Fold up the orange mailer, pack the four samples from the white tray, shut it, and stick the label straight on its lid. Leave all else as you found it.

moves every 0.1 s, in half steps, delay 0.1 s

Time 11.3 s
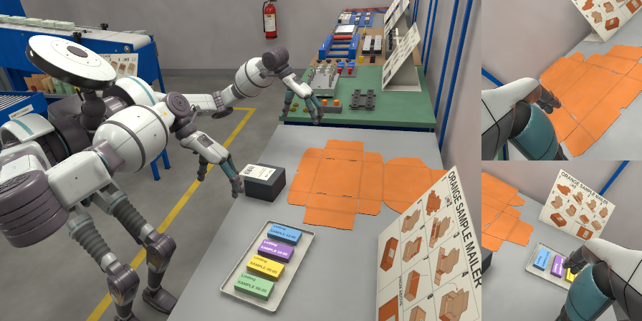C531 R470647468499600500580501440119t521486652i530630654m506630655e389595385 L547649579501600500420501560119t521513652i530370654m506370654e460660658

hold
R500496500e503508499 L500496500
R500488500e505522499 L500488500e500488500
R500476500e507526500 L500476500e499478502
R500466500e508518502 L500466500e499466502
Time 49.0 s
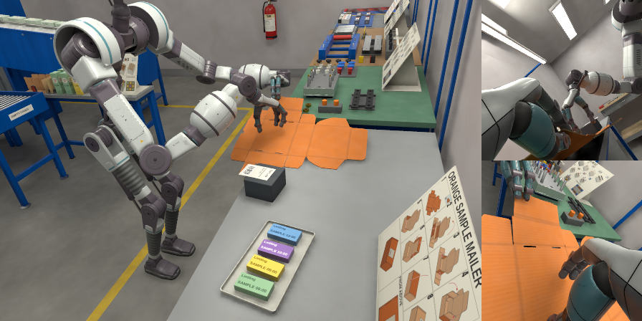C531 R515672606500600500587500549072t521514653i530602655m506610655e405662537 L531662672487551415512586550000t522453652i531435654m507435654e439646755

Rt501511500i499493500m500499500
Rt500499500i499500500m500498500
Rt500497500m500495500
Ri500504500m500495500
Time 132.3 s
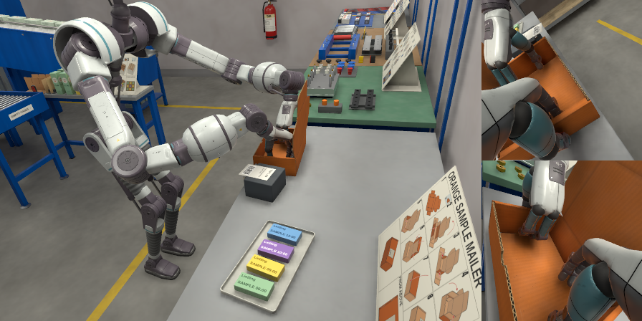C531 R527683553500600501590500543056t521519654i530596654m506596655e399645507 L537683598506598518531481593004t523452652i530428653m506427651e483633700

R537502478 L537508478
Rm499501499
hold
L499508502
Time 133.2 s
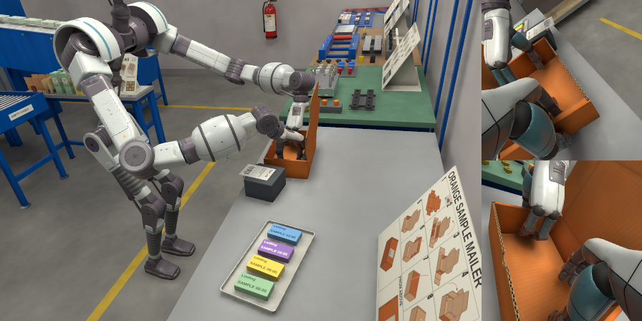C531 R533683549500600500591499542057t521519654i530596654m505597654e401644508 L544683593507598518531481593004t523452652i530428653m506427651e485632695

hold
R495458501499496502500t500497499i500504500m501503500 Lt501488496i499507498m500501500
R488416500499494502500t500493499i500507500m501507500 L502506501t499500500i500501500m500501500
R483406481500494500500t500490500i500510500m500509501 Lt500501500i500499500m500499500
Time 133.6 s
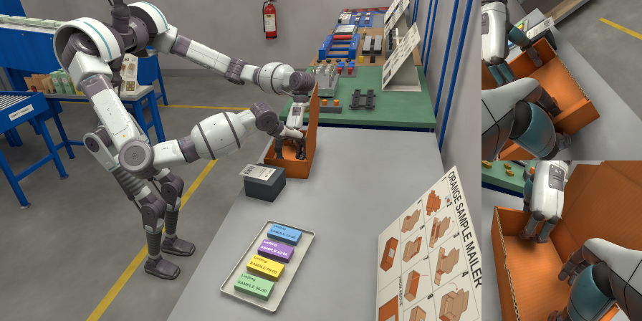C531 R532674549500600500590500544063t521516653i530600655m506600654e402641506 L544683593507598518531481593006t523453652i530427654m506426652e485632695

R476426458499496502500t500489500i500510500m500510500 L502504501
R473452428499500502500t500489500i500511500m500511500 Lt500500499i500499500m500498500
R472474407497504501500t500489500i500511500m500511500 L500500500i500499500m500498500
R471486397498506499500t500489500i500511500m500511500 L500500500t500505500i500495500m500495500
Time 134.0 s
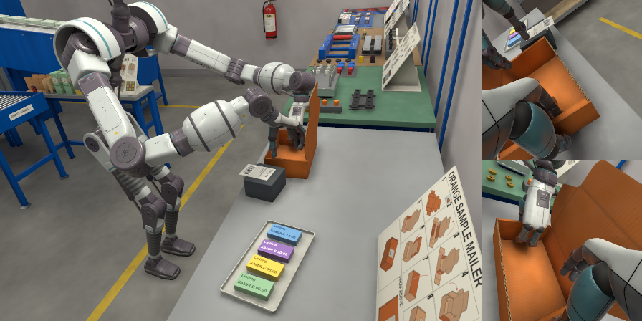C531 R526663535500600498590501544091t521502653i530614655m506614654e397635498 L544683594507598518532481593009t523455652i530425654m506425652e485632695

R471488397497504498500t500489500i500509500m500511500 L501498498500498500500t499511501i500492501m500493502
R472488398496504500500t500492500i500507500m500508500 Lt499511501i500492501m500494502
R471488399497504501500i500504500 L500496500497500501500t499506501i500497501m500496502
R471488399498506499500e459472464 L502478501491500504500m500499501
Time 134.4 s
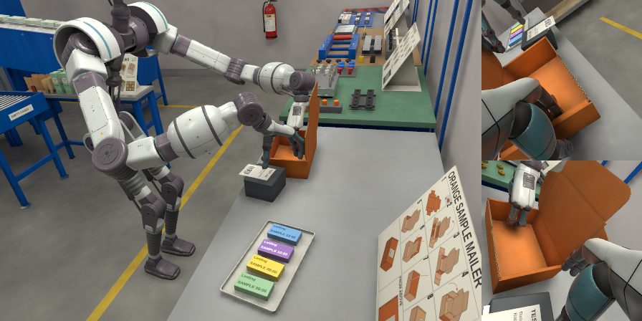C531 R520660513501600496591501542114t521491653i530625655m506625655e388630490 L544683593507598517531482593028t521465653i530417655m506417654e485632695

R470492398497508498500 L502460504484498507500m500501501
R470492398496510500500 L502452504482498508500
R471498399496514500500 L502454504480498507500
R474504399497520501500 L502454504479498508500
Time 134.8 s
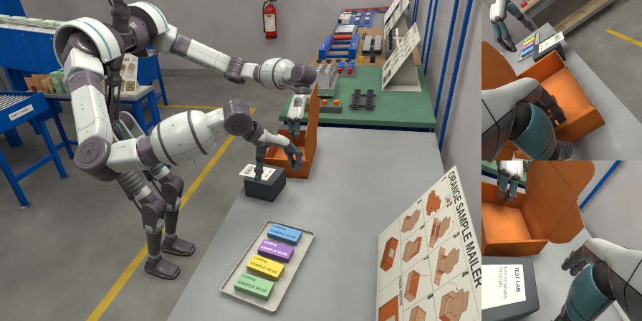C531 R513658491502600494594501534114t521490653i530625655m506625655e379626484 L545673593502600504530496595027t521466653i530418655m506418654e484632699

R474508399497524501500 L502458508476498509500
R474512399497526501500 L505470515473498510500
R472514398496530500500 L508484526471500510500
R474514399496530500500 L509496531468500511500
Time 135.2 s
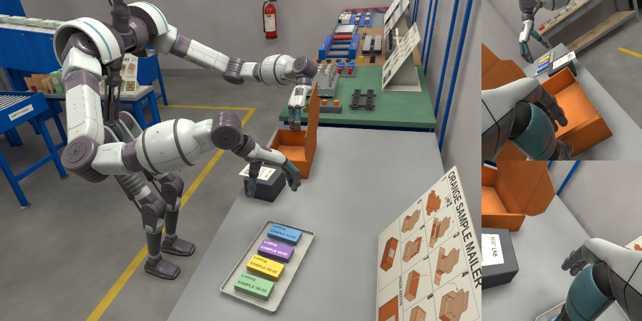C531 R507661468500600492599501515114t521490653i530625655m506625655e372623480 L545665596495599485529516594027t521466653i530418655m506418654e481635704

R473514400496530500500 L510500529471500510500e477522526
R473514400496530500500 L507504520483500506500e488512516
R472514398496530500500 Le494504506
R472514398496530500500
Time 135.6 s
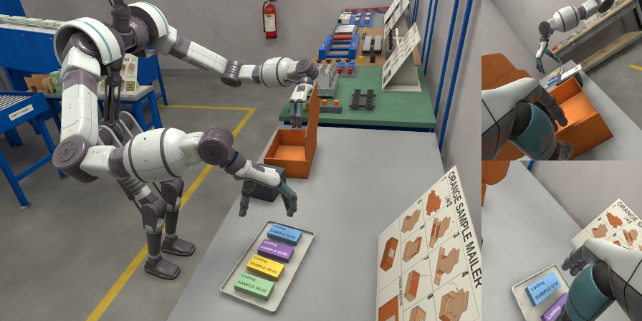C531 R501663446498599490600501493114t521490653i530625655m506625655e368621478 L547665599491595471528531591027t521466653i530418655m506418654e478638708

R474516399496532500500 L501502498500500500500
R474514399496532500500
R476514400496530500500
R476514400495530501500e509486496
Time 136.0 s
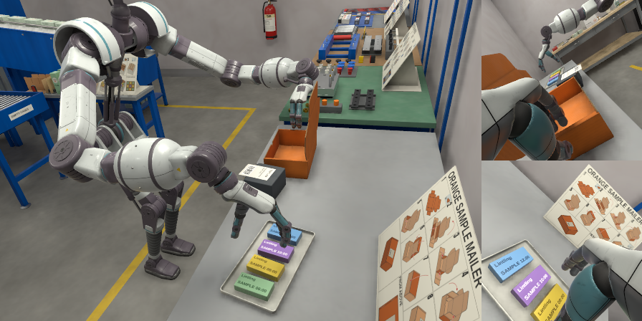C531 R495666424496599489595501470114t521490653i530625655m506625655e368620478 L547665599491595470528531591027t521466653i530418655m506418654e478638707

R475522404495528501500
R481546426496522500500
R488572453497514501500
R496554479497506501500
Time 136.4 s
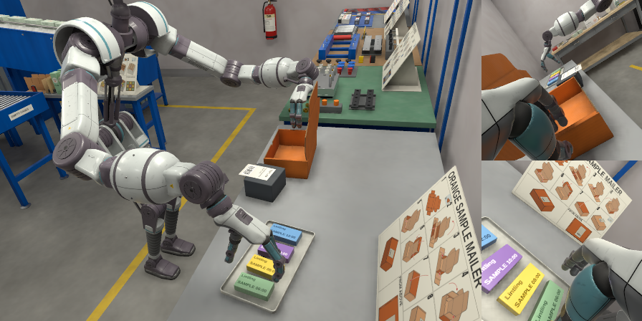C531 R491676408493599489589501455114t521490653i530625655m506625655e371620479 L547665599491595471528531591027t521466653i530418655m506418654e478638707

R500518496 L500500500
R501500503
hold
hold
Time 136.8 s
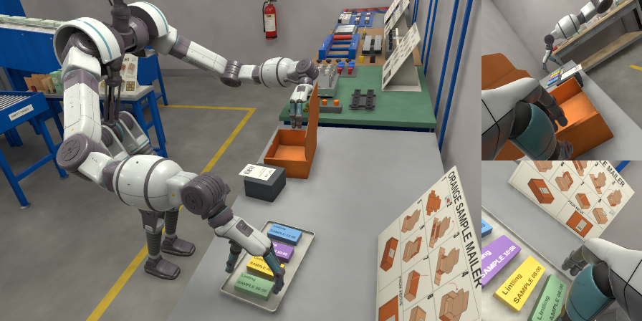C531 R491678407493599488589501454114t521490653i530625655m506625655e372621479 L547665599491595471528531591027t521466653i530418655m506418654e478638708

hold
hold
R503498499 L498500499
hold
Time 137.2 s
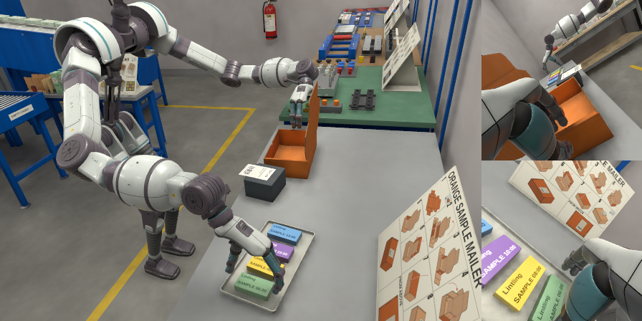C531 R491678407493599488589501454114t521490653i530625655m506625655e372621479 L547665599491595471528531591027t521466653i530418655m506418654e478638708

hold
hold
L501508503
L501516503500502500500
L502520501
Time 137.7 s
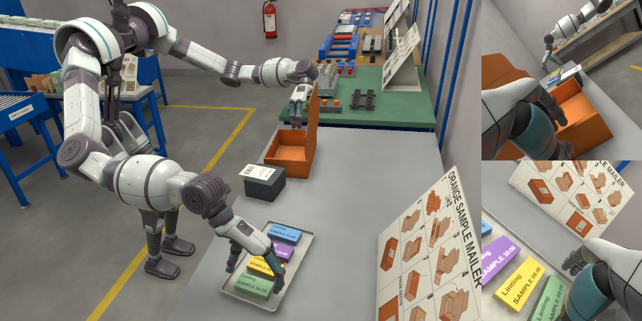C531 R491678407493599488589501454114t521490653i530625655m506625655e372621479 L546666599491595471528531591027t521466653i530418655m506418654e478638707

L500520500
L500526500
L500532500m500500501
L500534500
